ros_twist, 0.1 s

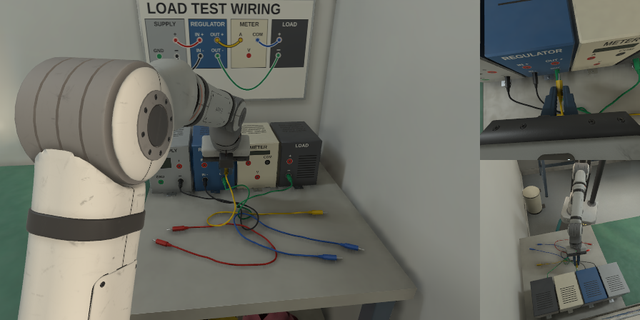R 698 101 103, 46 19 -87, 39 -92 0, 10. Base. Camera 54 -167 480, 84 30 -45, 34 -94 1

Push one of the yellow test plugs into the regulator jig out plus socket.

twist: {linear: {x: 0.008, y: 0.007, z: -0.007}, angular: {x: 0.01, y: 0.01, z: 0.05}}
gripper: {position: 0.000}
cmd_vel: {linear: {x: 0.000, y: 0.000}, angular: {z: 0.00}}
